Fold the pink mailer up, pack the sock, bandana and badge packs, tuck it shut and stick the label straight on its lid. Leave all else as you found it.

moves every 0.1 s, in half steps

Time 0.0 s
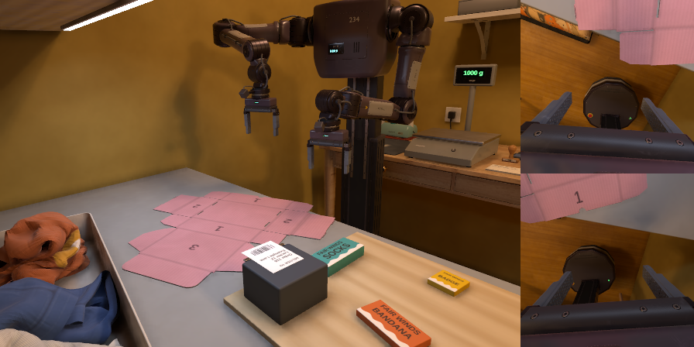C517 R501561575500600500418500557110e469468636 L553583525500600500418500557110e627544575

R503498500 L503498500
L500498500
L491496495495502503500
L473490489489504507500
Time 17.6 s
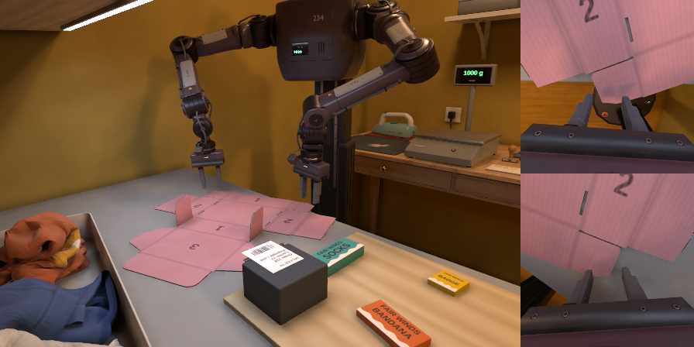C517 R454604558507600500400507503045e432484610 L537604516495600505438493578045e602501489

hold
L500500500
L498500499
hold
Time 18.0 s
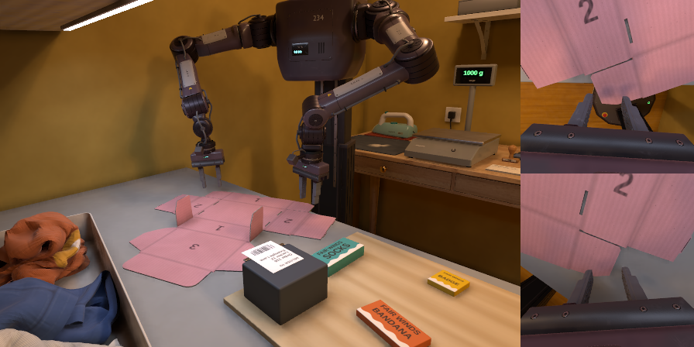C517 R454604558507600500400507503045e432484611 L536605516495600506438493578045e602501489

hold
R506520502 L506520499
R510540503500502500500 L507538498500502500500
R514528501 L502528501
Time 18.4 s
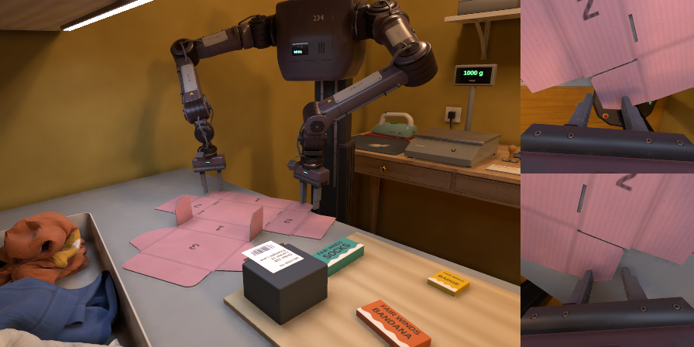C517 R456609558507600500400507504045e433487609 L537610516496600506439493579045e602503490

R514506496 L493508505
R511498496 L492500507
R508498499 L496498505
R508488499 L496490505
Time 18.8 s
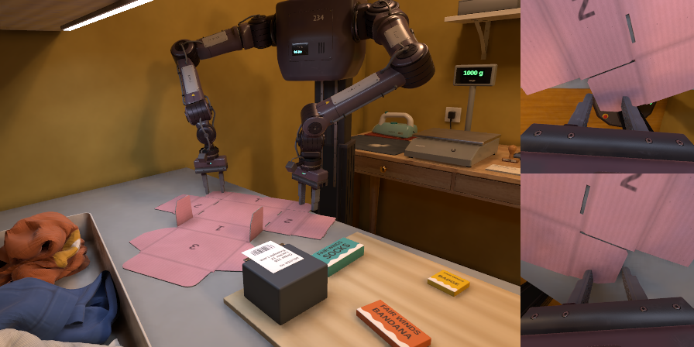C517 R457609558506600500400506504045e433488608 L536610516496600506439493579045e600504491

R510476497 L496478505
R512464494 L491464505
R516454492498500496500 L485454509503500505500
R526450487495500491500 L479448514505500509500e502480491
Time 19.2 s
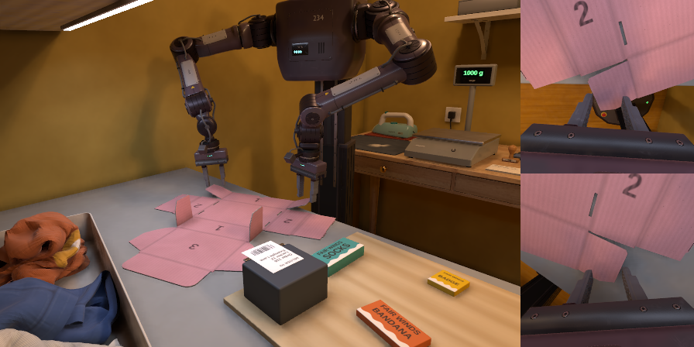C517 R458601557508600500400508505045e432485610 L534602517495600506439492578045e601502490

R532450485493498489500 L473450517504500511500e499480492
R537458483494498488500 L467458519506500512500
R528470487494500488500 L475470516506500512500
R485496509493502489500 L519496492506500512500
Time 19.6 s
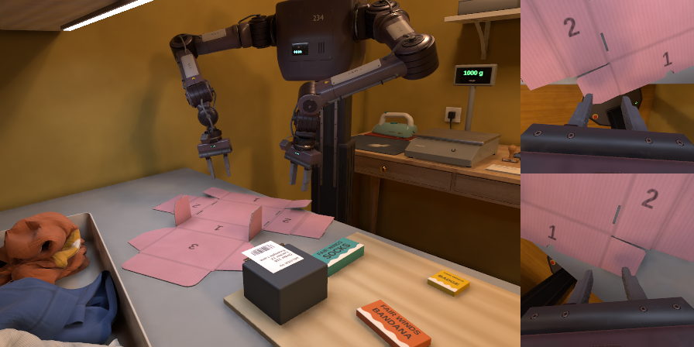C517 R463594554516599495401516504045e431482613 L528594520486599510440484578045e602499488

R449522528492502488500e499494540 L555522472504500514500
R460550524 L547550479503500510500
R488562508497500498500 L519564495
R502544501 L501544498
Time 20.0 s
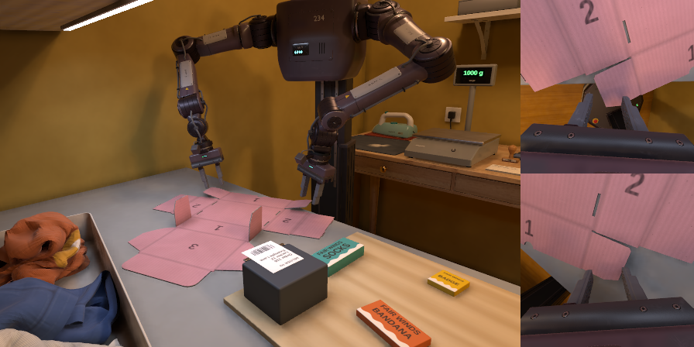C517 R457605558521598492402521504045e432484617 L536605516481598511440480578045e613502490

R500516500 L500514497
L502500501
hold
hold
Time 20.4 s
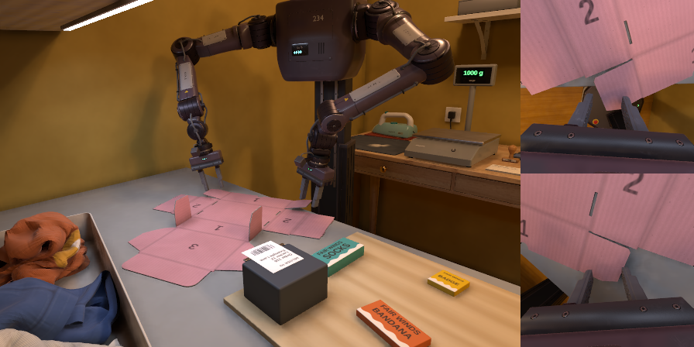C517 R456606558520598492402521504045e432485616 L536606516481598511440480578045e613502491

hold
R501498498
R501500496
R500500497
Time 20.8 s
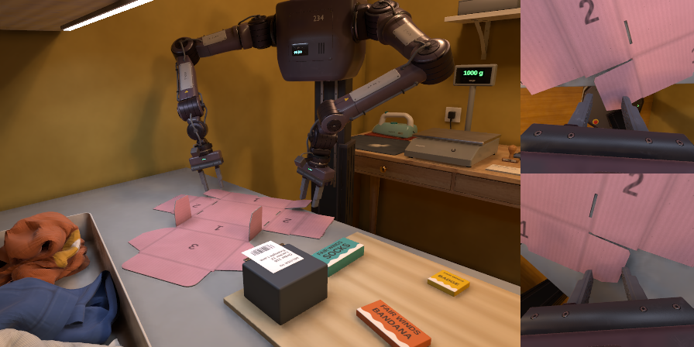C517 R456606557520598492402521504045e432485616 L536606516481598511440480578045e613502491

hold
hold
R496510502500498500500 L496506505500498500500
R493520502 L491514508
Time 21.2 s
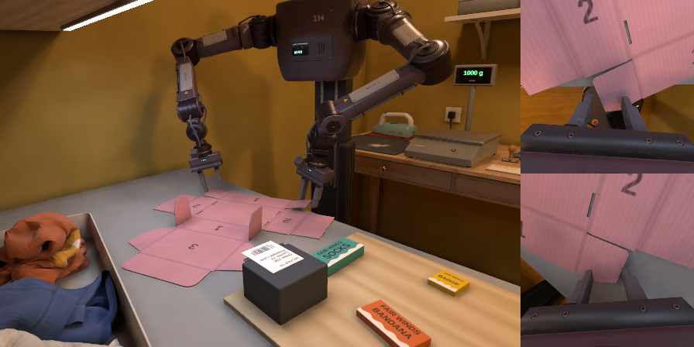C517 R455608557521598492402521503045e432486615 L535607517481598511440479577045e612503491

R500514500 L488510508e480504499
R509498495 L488496508
R526464487498500499500 L480466512502500501500
R541432481498500496495 L468438518503498505495
